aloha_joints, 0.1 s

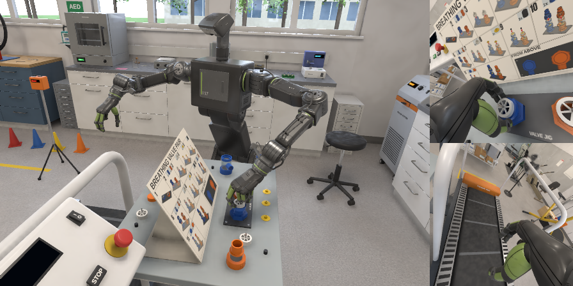R joints 22 68 -14 120 -128 79 -137, 454 -363 181, 1 3 -100, 99 -15 1, 64, tips 15 7 124, 24 86 126, 6 86 125, -10 41 66, -22 39 59. L joints 87 66 -109 83 115 -36 -36, 519 360 72, -2 -1 -100, -78 62 1, 42, tips 15 -17 124, 24 -75 125, 6 -73 124, -10 -43 56, -22 -42 51. Torso joints 457. Base. Camera 1289 674 692, -79 -44 -43, -50 87 3
[1.510, 1.151, -1.906, 1.455, 2.004, -0.623, -0.629, 0.44, 0.015, -0.017, 0.124, 0.024, -0.075, 0.125, 0.006, -0.073, 0.124, -0.010, -0.043, 0.056, -0.022, -0.042, 0.051, 0.379, 1.193, -0.240, 2.101, -2.225, 1.373, -2.394, 0.66, 0.015, 0.007, 0.124, 0.024, 0.086, 0.126, 0.006, 0.086, 0.125, -0.010, 0.041, 0.066, -0.022, 0.039, 0.059, 0.457, 0.000, 0.000, 0.000]

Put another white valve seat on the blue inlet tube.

[1.532, 1.160, -1.909, 1.476, 1.975, -0.628, -0.601, 0.42, 0.015, -0.018, 0.124, 0.024, -0.073, 0.125, 0.006, -0.074, 0.125, -0.010, -0.042, 0.056, -0.021, -0.041, 0.051, 0.378, 1.194, -0.240, 2.101, -2.225, 1.373, -2.394, 0.66, 0.015, 0.007, 0.124, 0.024, 0.086, 0.126, 0.006, 0.086, 0.125, -0.010, 0.041, 0.065, -0.021, 0.039, 0.059, 0.457, 0.000, 0.000, 0.000]
